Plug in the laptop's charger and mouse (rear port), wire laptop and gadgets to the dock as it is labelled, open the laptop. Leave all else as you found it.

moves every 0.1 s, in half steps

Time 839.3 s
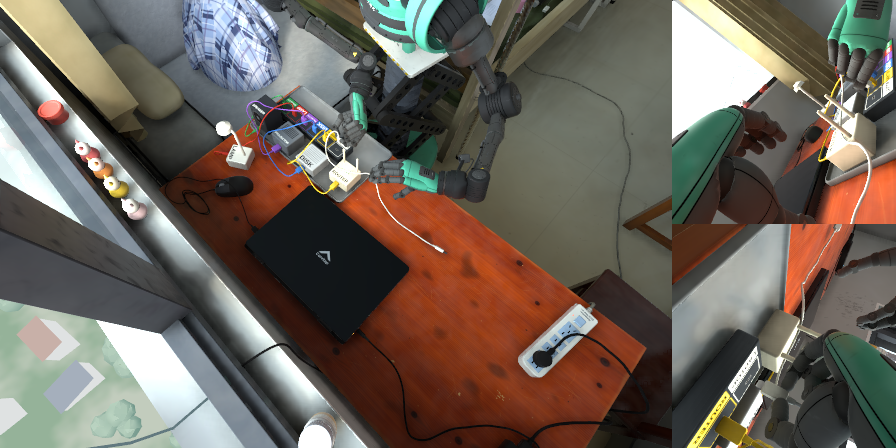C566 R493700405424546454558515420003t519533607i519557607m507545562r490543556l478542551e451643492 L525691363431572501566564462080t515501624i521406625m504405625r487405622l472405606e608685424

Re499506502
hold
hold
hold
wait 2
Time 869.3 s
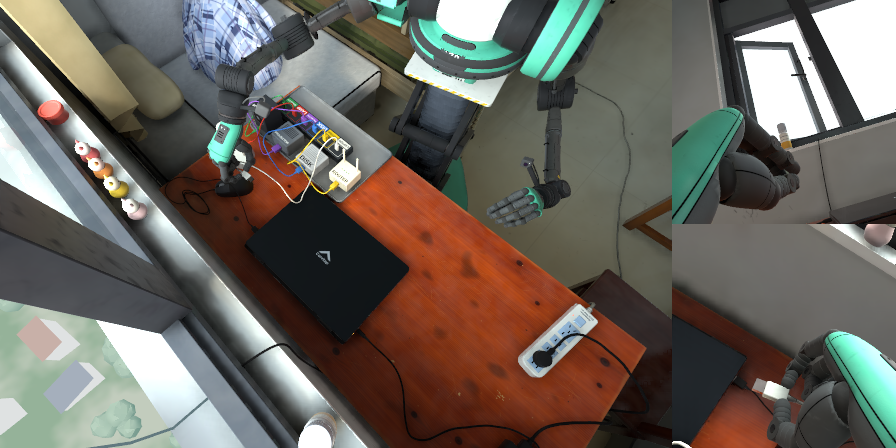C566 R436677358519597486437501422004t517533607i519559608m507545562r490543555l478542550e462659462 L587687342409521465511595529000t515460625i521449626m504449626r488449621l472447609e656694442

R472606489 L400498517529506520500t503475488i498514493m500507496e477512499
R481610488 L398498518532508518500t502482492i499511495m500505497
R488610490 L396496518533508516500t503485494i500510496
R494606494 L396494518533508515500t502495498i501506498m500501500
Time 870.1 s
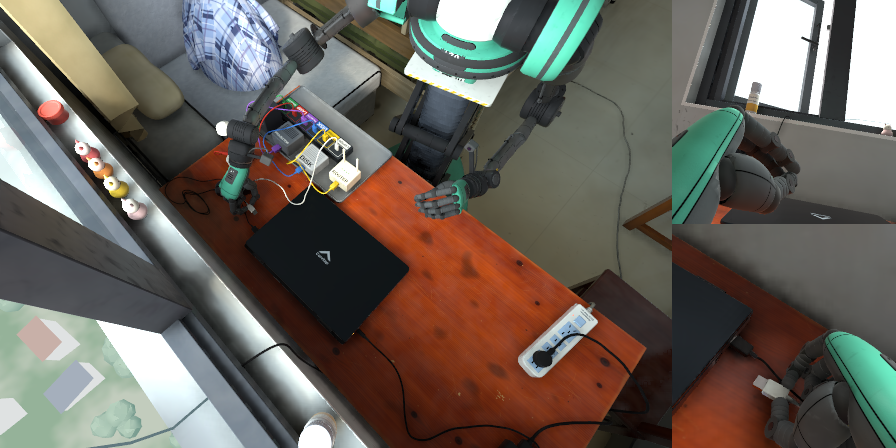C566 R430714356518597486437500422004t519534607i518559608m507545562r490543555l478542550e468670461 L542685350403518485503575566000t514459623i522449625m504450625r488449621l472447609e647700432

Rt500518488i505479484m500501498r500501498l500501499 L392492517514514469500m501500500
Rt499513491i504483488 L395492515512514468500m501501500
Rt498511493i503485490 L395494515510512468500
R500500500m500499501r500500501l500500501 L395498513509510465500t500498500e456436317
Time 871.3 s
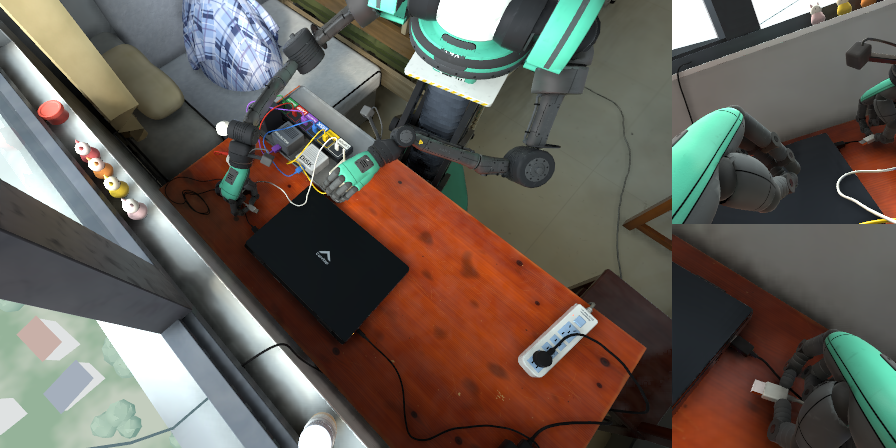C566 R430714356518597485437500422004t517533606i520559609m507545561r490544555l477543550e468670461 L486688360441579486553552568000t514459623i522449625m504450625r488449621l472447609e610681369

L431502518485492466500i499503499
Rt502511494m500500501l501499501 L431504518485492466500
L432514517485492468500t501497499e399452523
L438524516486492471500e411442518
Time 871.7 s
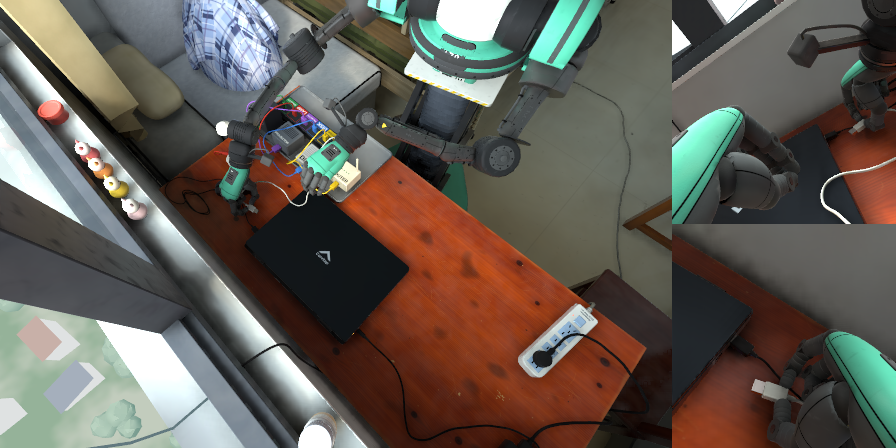C566 R430714356518597485437500422004t517533606i520559609m507545562r490544555l478542551e468670461 L473691363463589474561544566000t514458624i521449625m504450625r488449621l472447609e588673373

L464536510491496482500e445456508
L489542503495498494500t501498499e484478499
L501530498e502494494
L503512499i500503499e503498497
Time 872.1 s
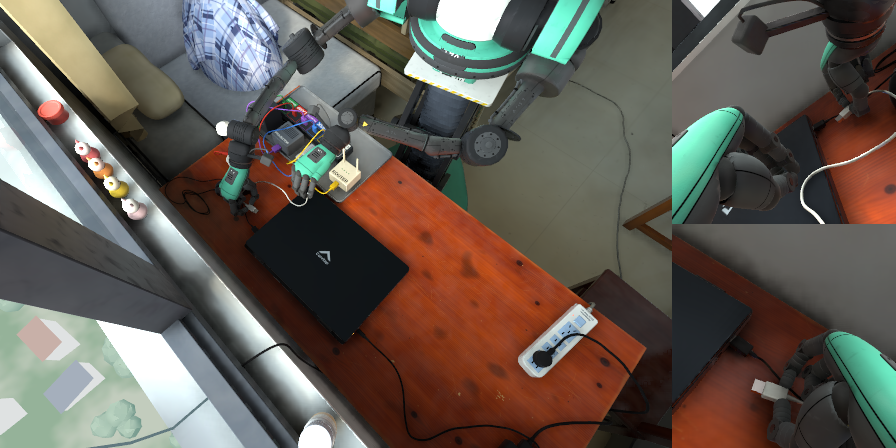C566 R430714356518597485437500422004t517533606i520559609m507545562r490544555l478542551e468670461 L468698363471591469563542565000t515458624i521449625m504450625r488449621l472447609e581667374

hold
hold
hold
hold
hold
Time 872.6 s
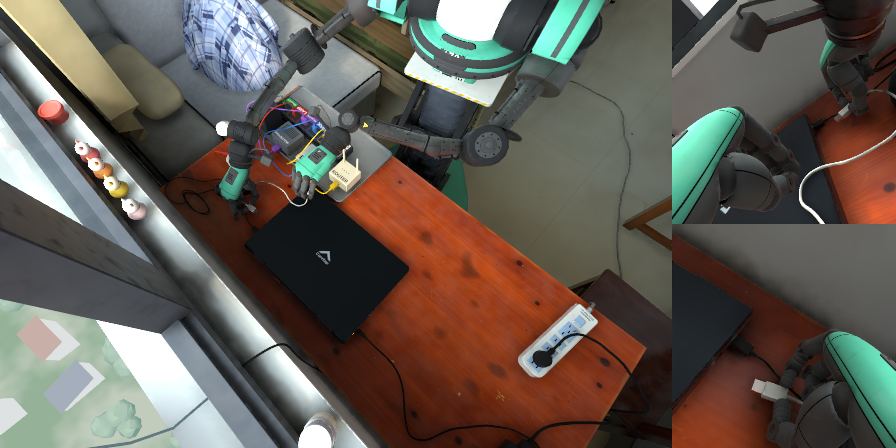C566 R430714356518597485437500422004t517533606i520559609m507545562r490544555l478542551e468670461 L468699363471591470563542565000t515458624i522449625m504450625r488449621l472447609e581667374

hold
R504502493500506500500 L506502494500496500500
R509506484501512498500 L515506486500492500500e505494491
R513508477501514498500 L522510477500486500500e505486485
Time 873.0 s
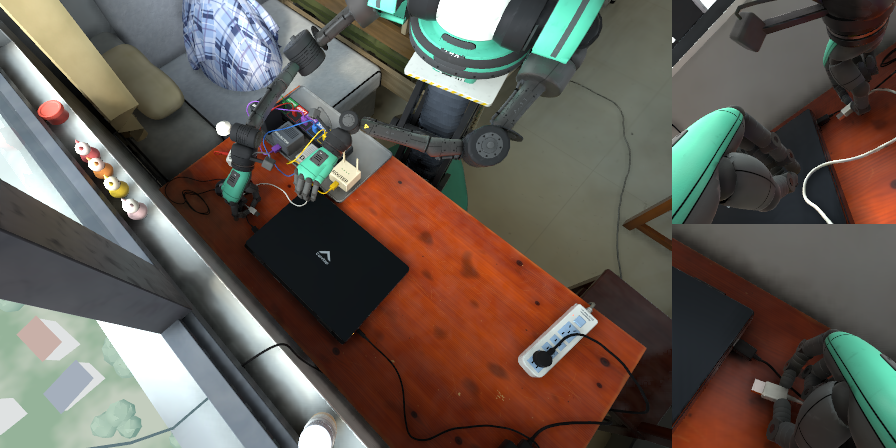C566 R432715354518597485433501426004t517533606i520559609m507545562r490544555l478542551e469670460 L470700361472591468560542568000t515458624i522449625m504450625r488449621l472447609e582667373

R514508475501514498500 L525512474500484500500e503482484
R516508476501514498500 L522522477500486500500e504486489
R517506478500514500500t503511494i502485489 L515530486500490500500e501496496
R517504480500508500500 L508530494500494500500
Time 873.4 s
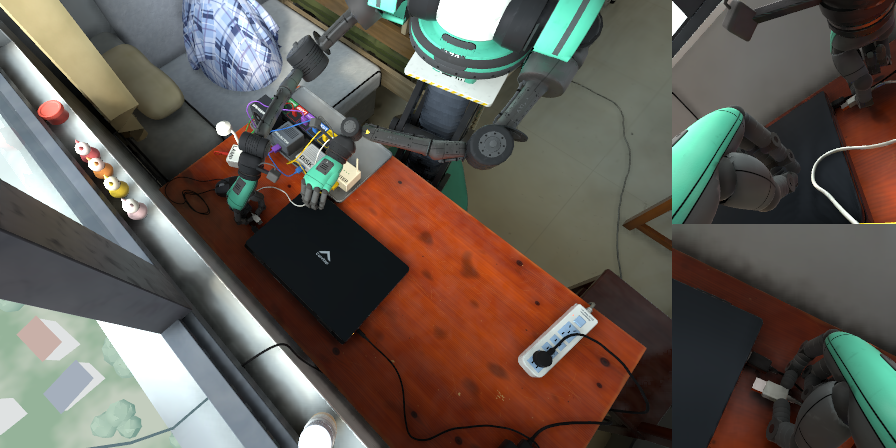C566 R434717349517597483427501432004t518533607i519559608m507545562r490544555l478542551e471671455 L474704357475591466554542573000t515458624i522449625m504450625r488449621l472447609e583664371

R513500485 L503524499
R509498492 L500512500
Lt501497499i499506498m500502499r500504500l500503500
Lt503478490i497516493m500508496l500504500
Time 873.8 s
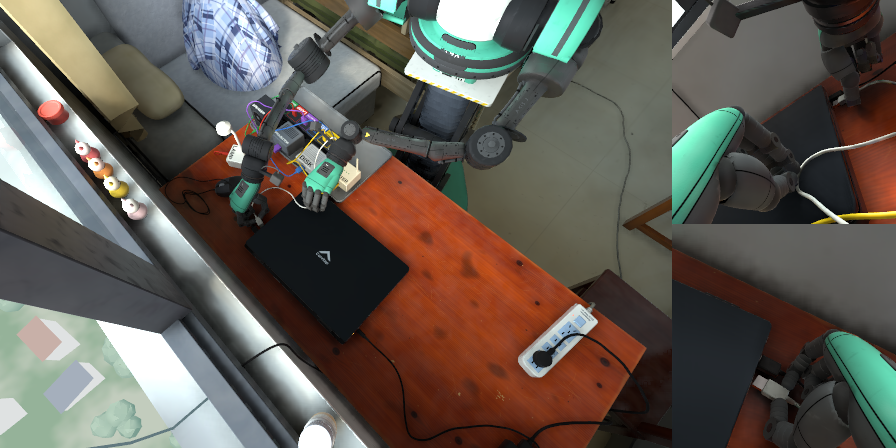C566 R436717347517597483426502433004t520532607i518558608m507545562r490544555l478542551e472672453 L474707357475591466553542573000t515458623i522449625m504450625r488450621l472448609e583666371

Lt507460475i496527486m501513493
Lt510452463i494531482m501516491r500501500
Lt509459467i493525484m502515491
R500498500 Lt509465471i495526483
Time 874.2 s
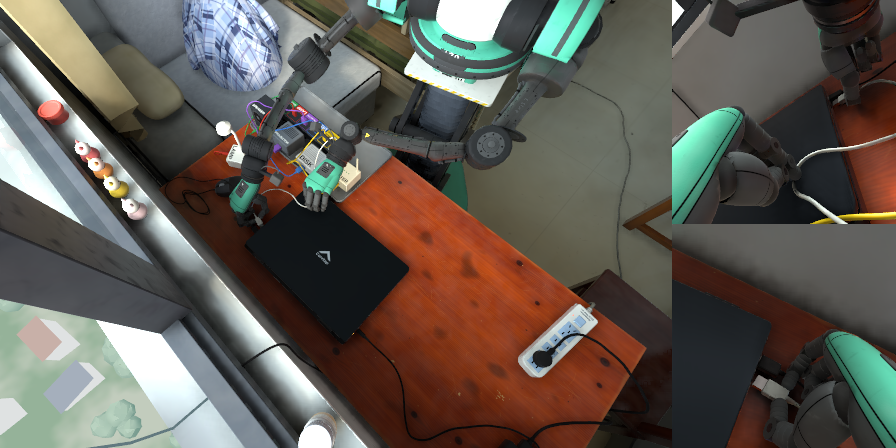C566 R436717347517597483426501433004t520532607i518558608m507545562r490544555l478542551e472672453 L474708357475591466553542573000t514445618i521455624m504452624r488453621l472451609e583666371

R500496500
Rt499512493i503486490 Lt506479487i497514492m501508495r500496500l500496500
R500498500 Lt507473482i498517488m501510494
Lt505479488i499513490m501508495
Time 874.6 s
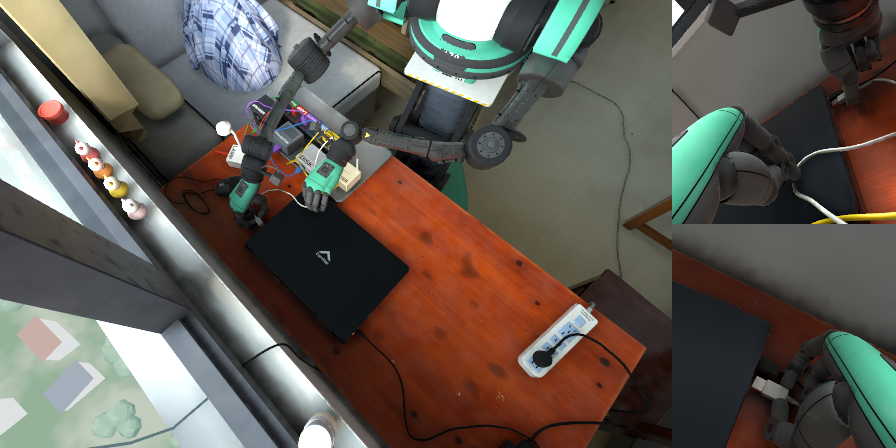C566 R436717347517597483426501433004t519533607i520558608m507545562r490544555l478542551e472672453 L474708357475591466553542573000t514444618i521456622m504451625r488450621l472448609e583666371

Lt503486493i500509494m501506497
Lt502495497i501504498m500504498
Lt502502501i504500501m502502499
Lt501510504i505496504m501501500
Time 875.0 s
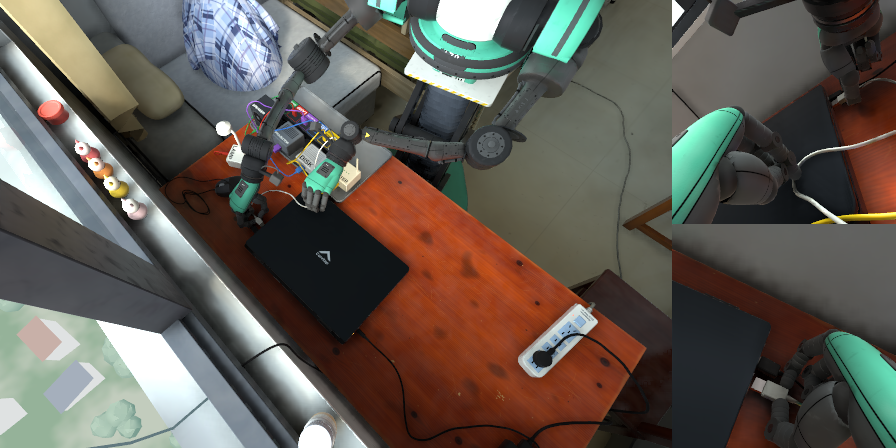C566 R436717347517597483426501433004t519533607i520558608m507545562r490544555l478542551e472672453 L474708357475591466553542573000t514444619i523455622m503451625r487449621l472447609e583666371

Lt498512504i502495503m501500500
hold
Lt497512504i501498501m500499501
Lt497510503
Li502498501
Lt496510503i502497501
Lt496509502
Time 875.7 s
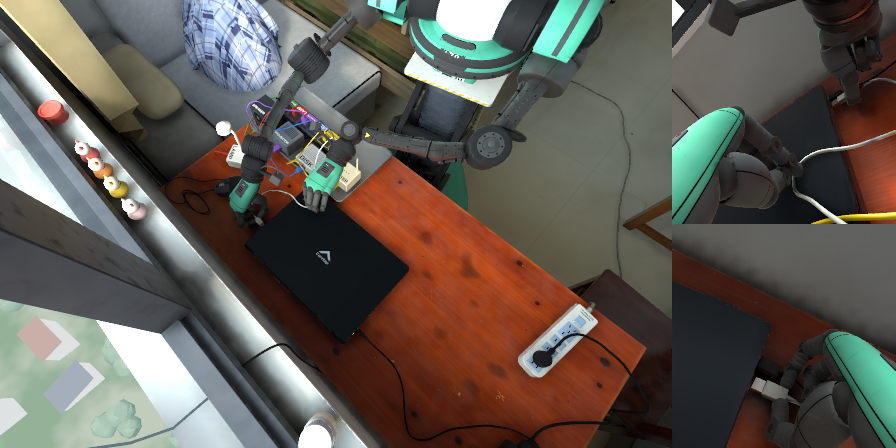C566 R436717347517597483426501433004t519533607i520558608m507545562r490544555l478542551e472672453 L474708357475591466553542573000t514448619i525453625m503452626r488449621l472447609e583666371

hold
hold
R500500500501498498500 L500502500i502497501
R500500500501494498500 L500506500t495508503
R500500500501492498500 L499510502
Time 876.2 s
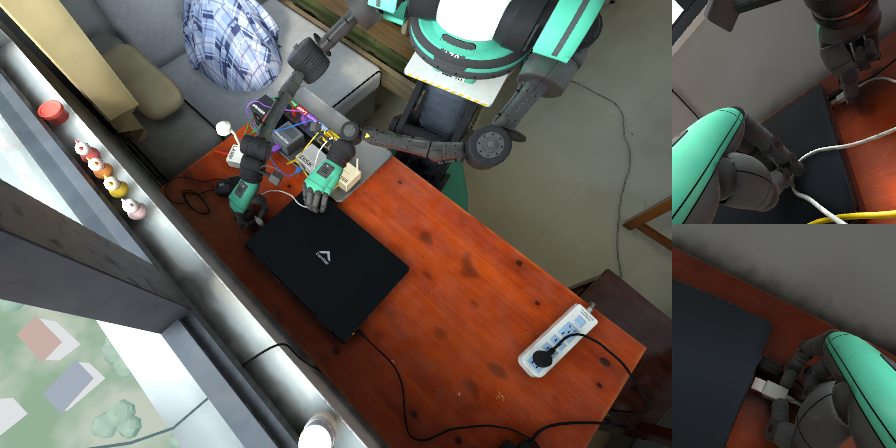C566 R436717347519597484428502431004t519533607i520558608m507545562r490544555l478542551e472671453 L474708357475591466553542573000t514449619i526452625m503452625r488449621l472447609e583666371

R497500501501492498500 L499510502t495508502
R500500500501492498500 L499510502i501497500
R500500500501494498500 L499514502
R498502499503496499500 L499516502m500498501
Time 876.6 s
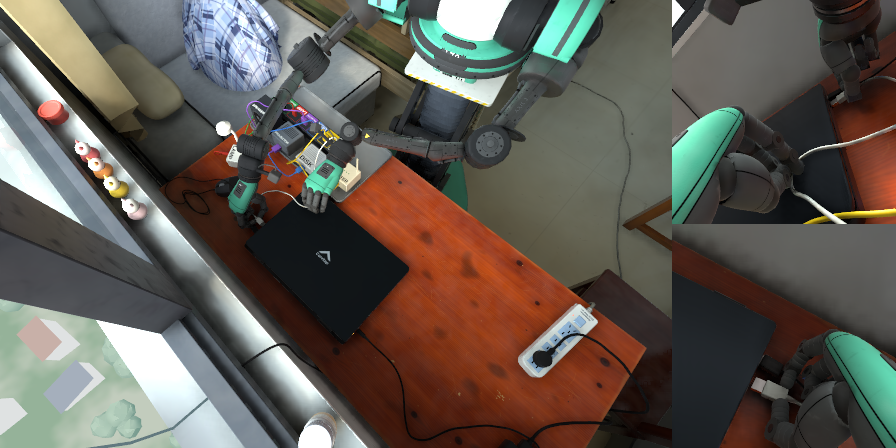C566 R436717347521597485432504427004t519533607i520558608m507545562r490544555l478542551e472671452 L474709357475590465553543573000t514449618i526450625m503452625r488449621l472447609e582666372

L499518502t495508503
L499520502t496505503i499504500m500501501r500504500l500502500
Lt500485493i495517493m501507497l501504500
Lt504469479i494525488m502512494
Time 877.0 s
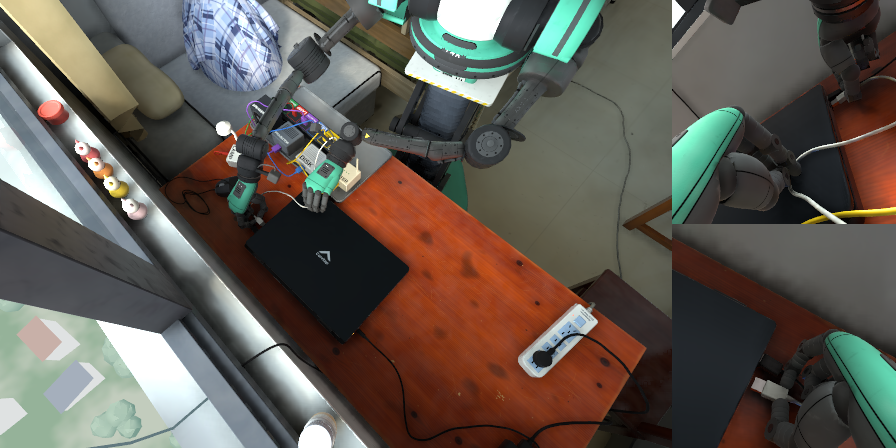C566 R436717347521597486432504427004t519533607i520558608m507545562r490544555l478542551e472670452 L474709357475590465553543573000t512447618i520451625m502451625r487452621l472450609e582666372

Lt507463471i497530482m503515491
Li501531481
hold
Lt509467472i498530481
R497504497
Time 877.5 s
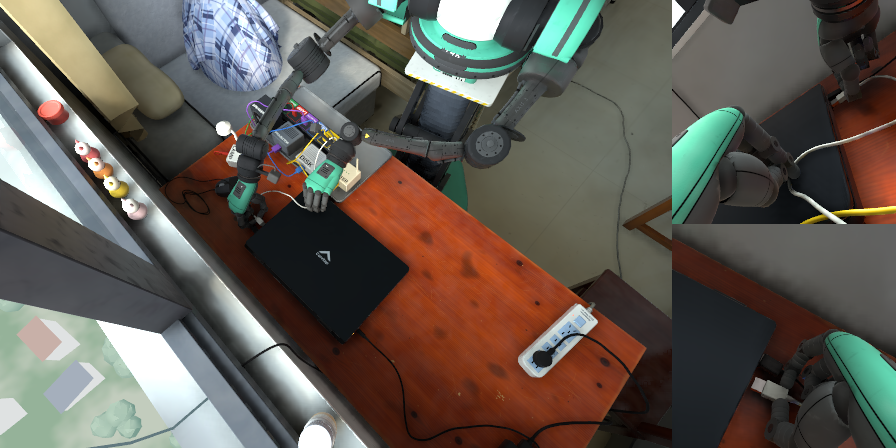C566 R436717347521597486432504427004t519533607i520558608m507545562r490544555l478542551e472670452 L474709357475590465553543573000t513444617i521453624m503451625r488453621l473451609e582666372

Lt509467473
Li497529482
Lt509467473
Lt510467473i496529481
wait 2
Li496528482
hold
Lt509468474i497526483m502514492r500498500l500499500
L499522502t507473481i498520486m502512493r500496500l500496500
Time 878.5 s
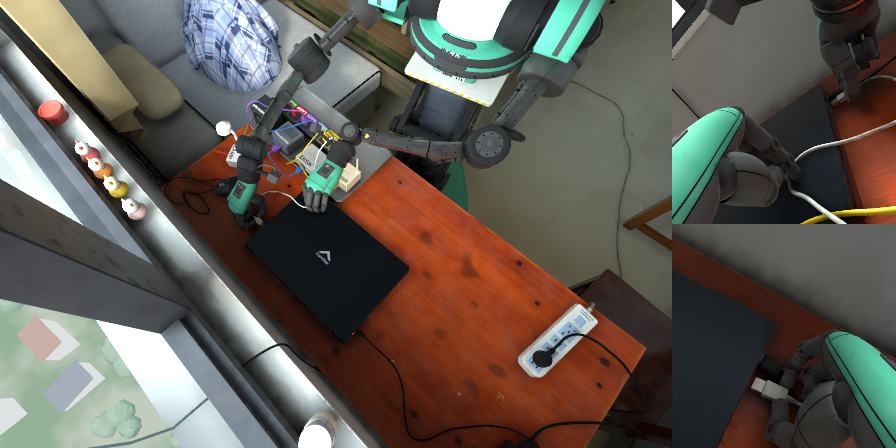C566 R436717347521597486432504427004t519533607i520558608m507545562r490544555l478542551e472670451 L474709357475590465553543573000t514444617i521454624m503451625r488453621l473451609e582666372

L499524502t505479488i499516489m501510495
Lt504486494i500512492m501508497
L501524498t503494499i501507495m502506498
Lt503502502i504504497m502504499
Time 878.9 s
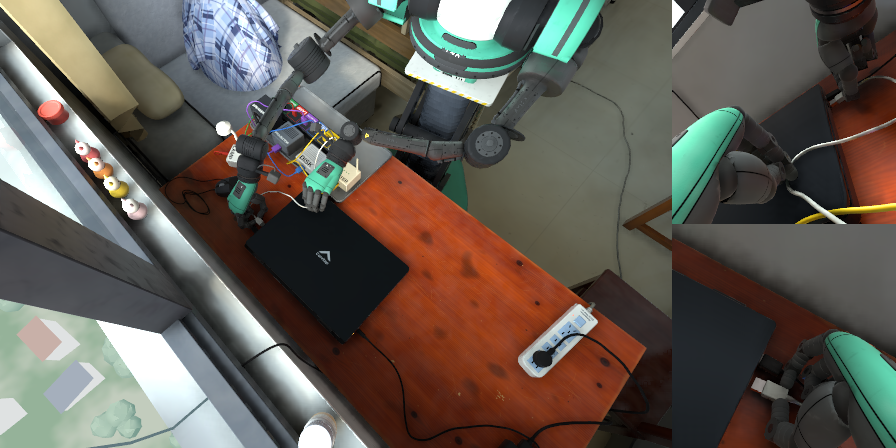C566 R436717347521597486432504427004t519533607i520558608m507545562r490544555l478542551e472670451 L474709358474590465553544573000t512442618i520454622m501449625r487449621l473448609e582667372

Lt501510505i504498501m502502500
Lt498515506i500495502m501501501
Lt499507503i499502501m501504501r500504500l500504500
L500526500t502486491i497515494m502510497
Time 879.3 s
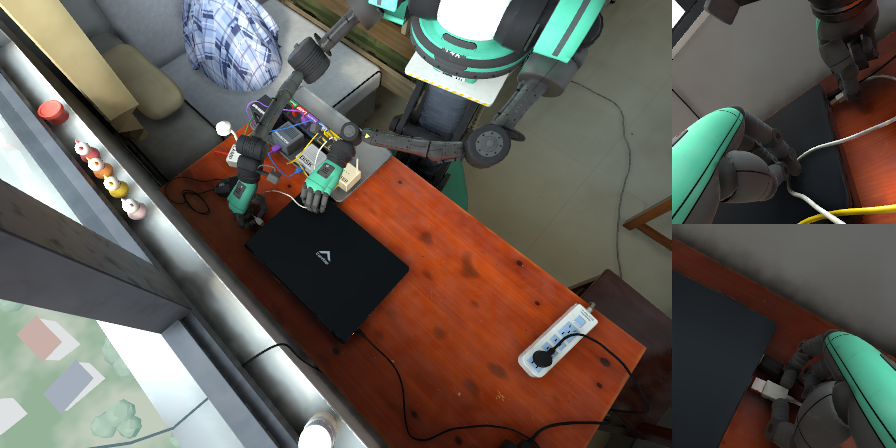C566 R436717347521597486432504427004t519533607i520558608m507545562r490544555l478542551e472670451 L474709357475590464553544573000t514445620i524452623m503450624r487450621l473448609e582667372

Lt506470475i495525487m502515493l500503500
Lt508467470i496528483m502516491
Lt510468472
Lm502517491
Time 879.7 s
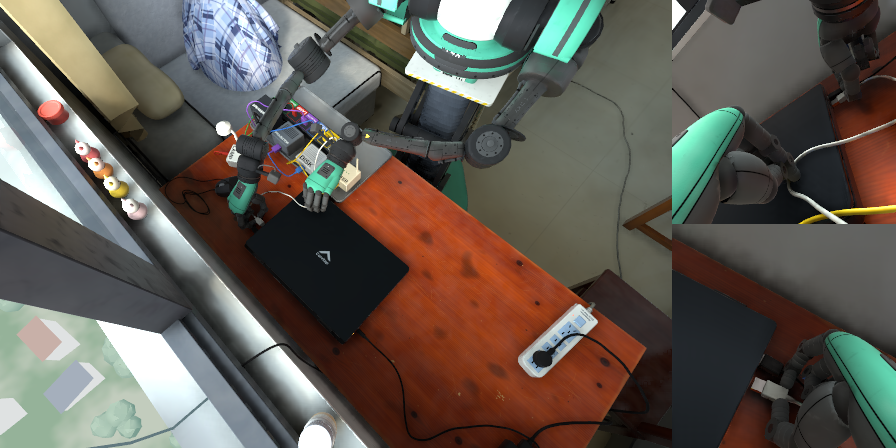C566 R436717347521597486432504427004t519533607i520558608m507545562r490544555l478542551e472670451 L474709357474590464553544573000t514442617i521456623m504450624r487453621l473451609e582667372

Li497525484
Lt508471476i498520486m501514492r500496500l500496500
Lt506478484i499516489m501511494
Lt504483490i500513491m501509496
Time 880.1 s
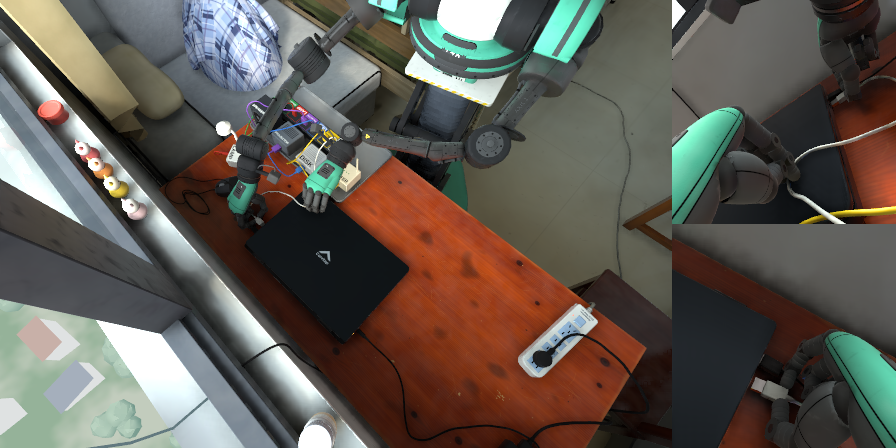C566 R436717347521597486432504427004t519533607i520558608m507545562r490544555l478542551e472670451 L474709357474590465553544573000t515442617i521457621m506450624r488450621l473448609e582667372

R499502497 Lt505479485i499518489m500513495r500503500l500503500
R501502498 L499526502t507469474i498523486m499516493
R501502496 Li498524485
R502504494 Li498524485m502516492
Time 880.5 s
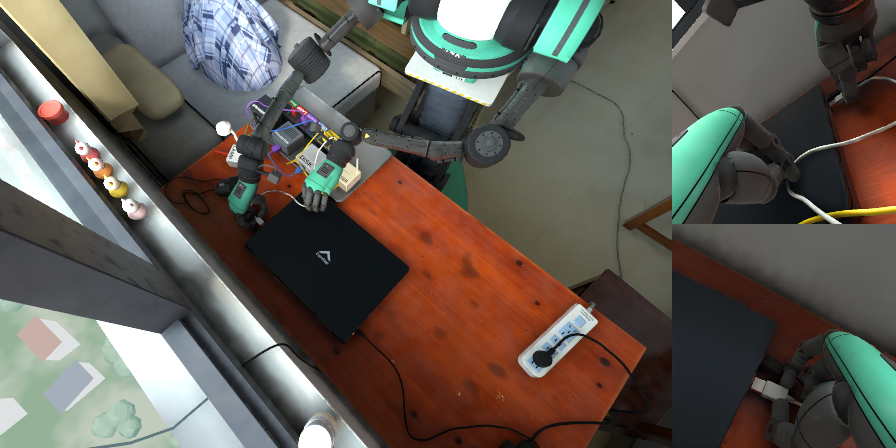C566 R437717347521597486432504427004t519533607i520558608m507545562r490544555l478542551e472670451 L474709357474590464553544573000t514442617i521457622m504450624r487453621l473451609e582667373

Li497524485
R499504496 Lt509470474i496525485m501516491
hold
R501504496
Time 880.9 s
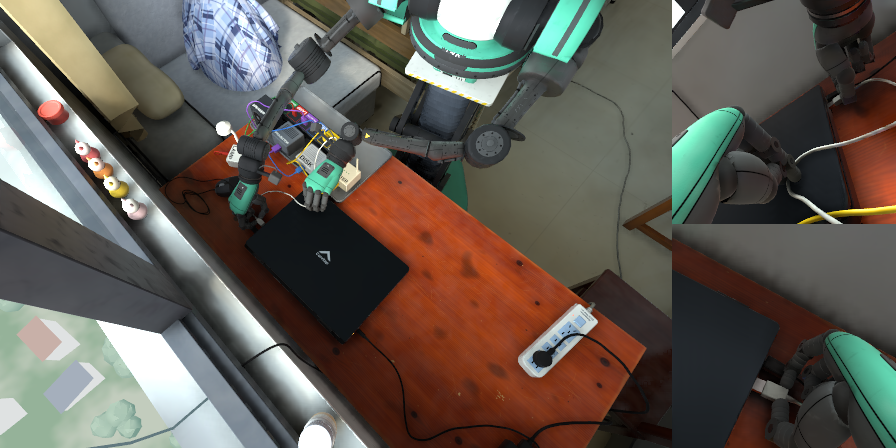C566 R437717347521597486432504427004t519533607i520558608m507545562r490544555l478542551e472670451 L474709357474590465553544573000t514441616i521457623m504451624r488453621l473451609e582667372

R501504496
R502504494t502513492i502485489
Rt502517490i502482487
R500504494t503520488i504480485
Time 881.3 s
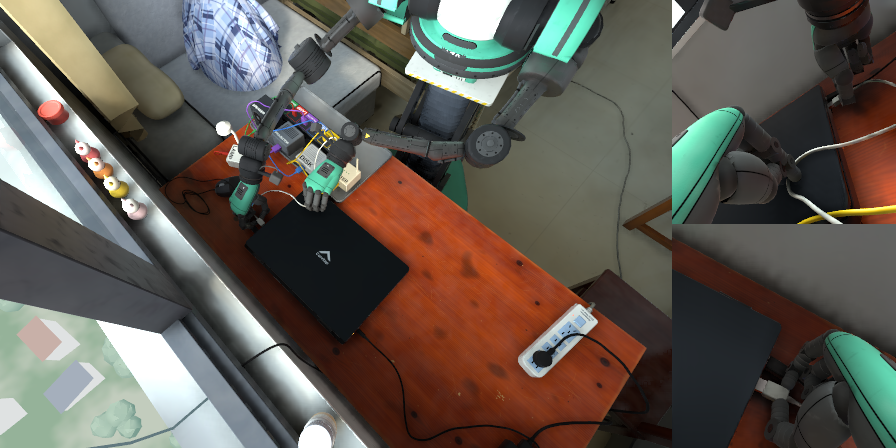C566 R438717346521597486432504427004t519533607i519558608m507545562r490544555l478542551e472670451 L474709357474590465553544573000t514441616i521457623m504451624r488453621l473451609e582667372

R500504494t502523485i505477482
Rt503525483i506476480
R500504494t504528480i507474477
hold
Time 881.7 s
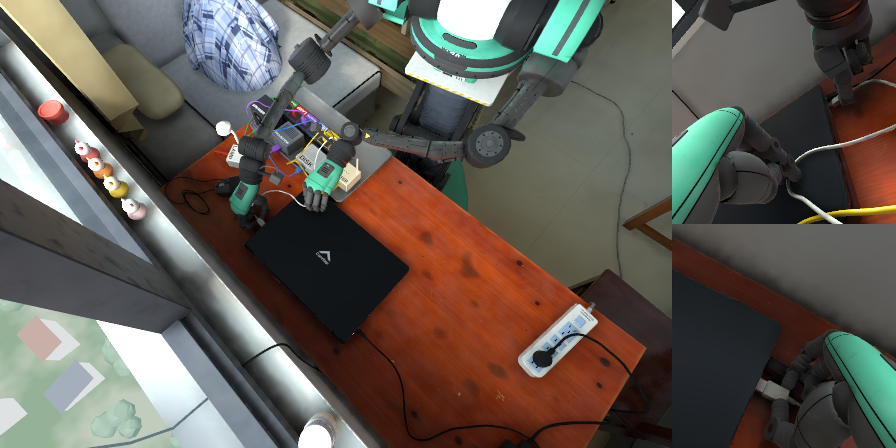C566 R438717346521597486432504427004t519533607i518559608m507545562r490544555l478542551e472670451 L474709357474590465553544573000t514441616i521457623m504451624r488453621l473451609e582667372

hold
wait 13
Rt503528479
hold
hold
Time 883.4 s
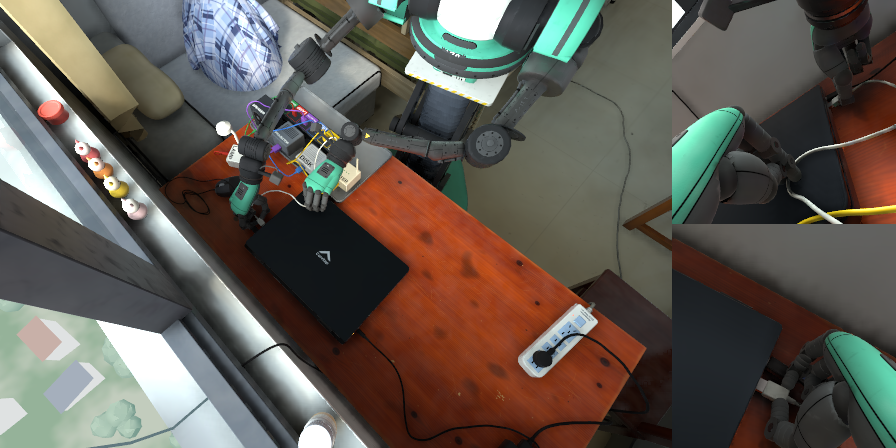C566 R438717346521597486432504427004t519533607i518559608m507545562r490544555l478542551e472670451 L474709357474590465553544573000t514441616i521457623m504451624r488453621l473451609e582667372

hold
hold
hold
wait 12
Rt502527478
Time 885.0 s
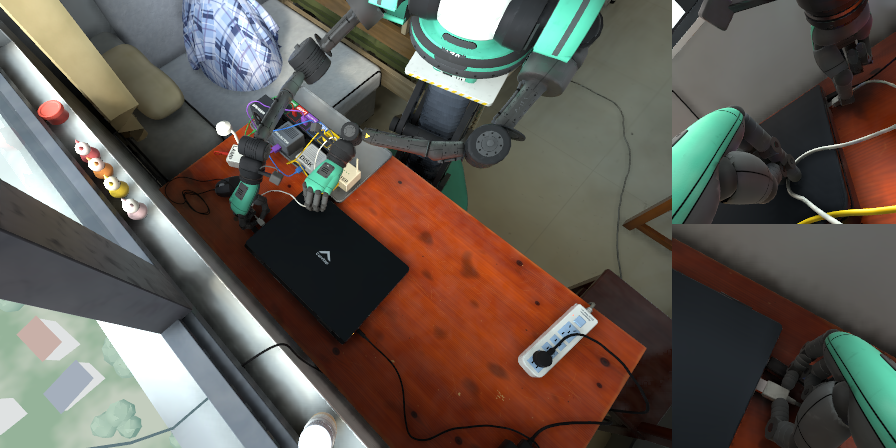C566 R438717346521597486432504427004t519533607i518559608m507545562r490544555l478542551e472670451 L474709357474590465553544573000t514441616i521457623m504451624r488453621l473451609e582667372

hold
hold
hold
hold
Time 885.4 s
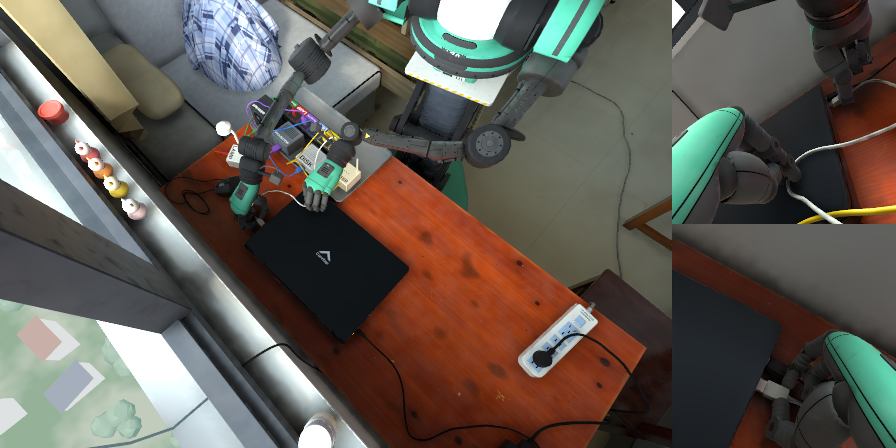C566 R438717346521597486432504427004t519534607i518559608m507545562r490544555l478542551e472670451 L474709357474590465553544573000t514441616i521457623m504451624r488453621l473451609e582667372

hold
hold
hold
hold
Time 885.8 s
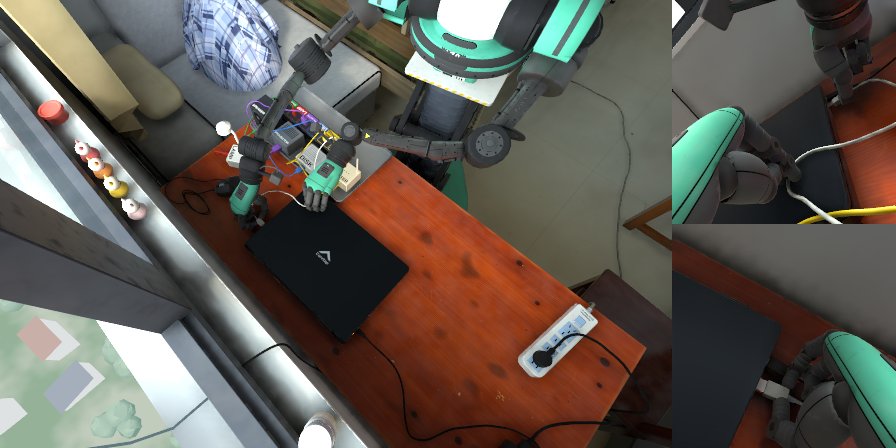C566 R438717346521597486432504427004t518534607i518560608m507545562r490544555l478542551e472670451 L474709357474590465553544573000t514441616i521457623m504451624r488453621l473451609e582667372

hold
hold
hold
hold
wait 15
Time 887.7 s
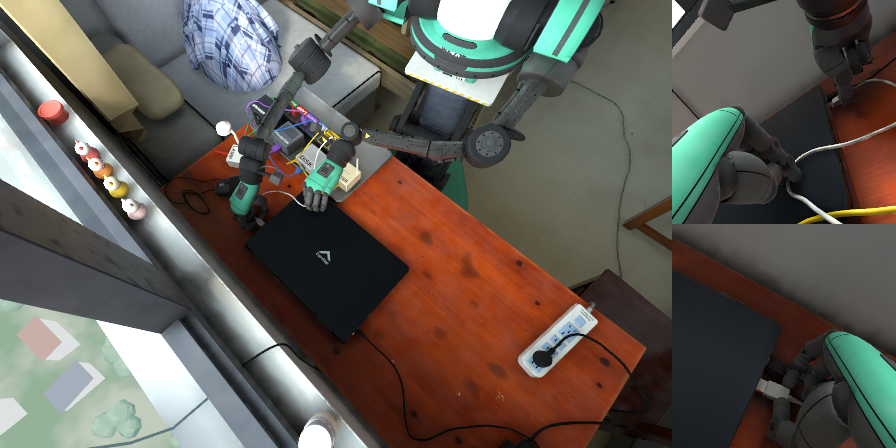C566 R438717346521597486432504427004t518534607i518560608m507545562r490544555l478542551e472670451 L474709357474590465553544573000t514441616i521457623m504451624r488453621l473451609e582667372

hold
hold
hold
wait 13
Rt502526479i507472476
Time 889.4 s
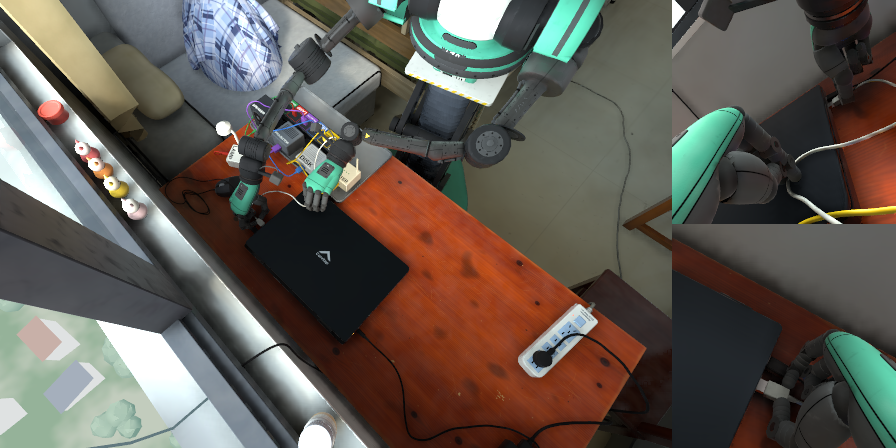C566 R438717346521597486432504427004t518534607i518560608m507545562r490544555l478542551e472670451 L474709357474590465553544573000t514441616i521457623m504451624r488453621l473451609e582667372

hold
hold
hold
hold
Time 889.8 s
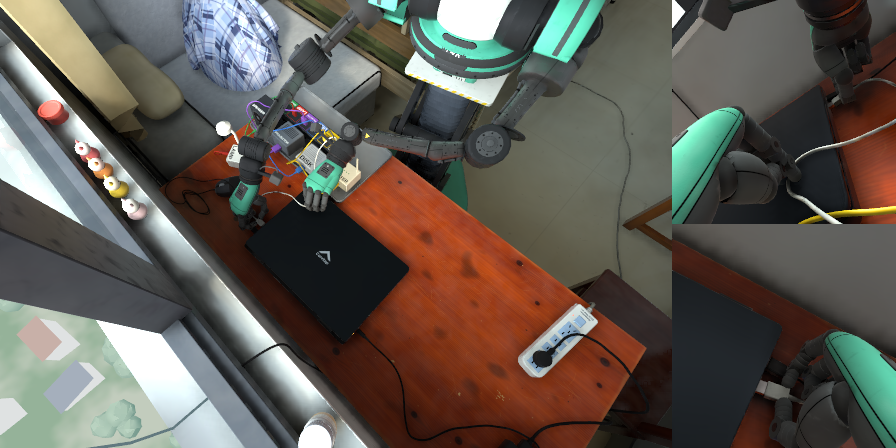C566 R438717346521597486432504427003t516535606i518560608m507545562r490544555l478542551e472670451 L474709357474590465553544573000t514441616i521457623m504451624r488453621l473451609e582667372

hold
Rt504525481
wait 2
R501506496
hold
R504506495
Lm502516491
hold
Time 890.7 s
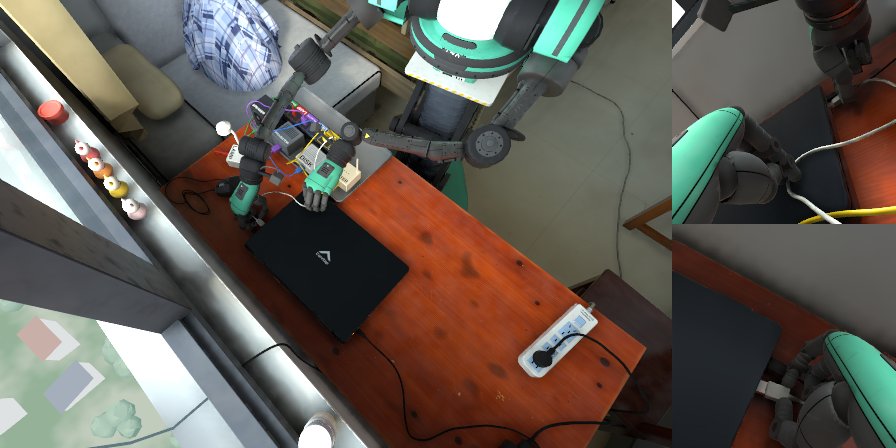C566 R438717346520597486432504427003t516535606i518561608m507545562r490544555l478542551e472670451 L474709357474590465553544573000t513440616i521457623m503451624r488453621l473451609e582667372

R504506493
R506506494
R507506492
hold
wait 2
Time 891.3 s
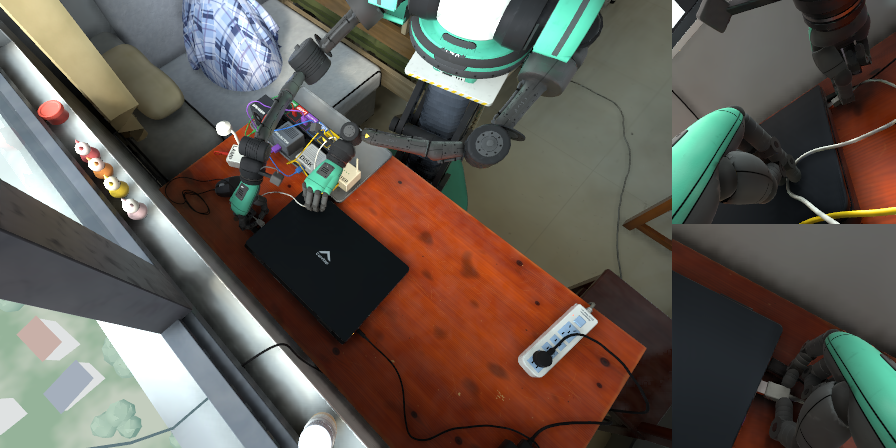C566 R438717346520597486431504427003t516535606i518561608m507545562r490544555l478542551e473670450 L474709357474590465553544573000t513440616i521457623m503451624r488453621l473451609e582667372

R506506495502502501500e497496501
R505506497503506503500
R505506497505508504500
R505508497505508504500
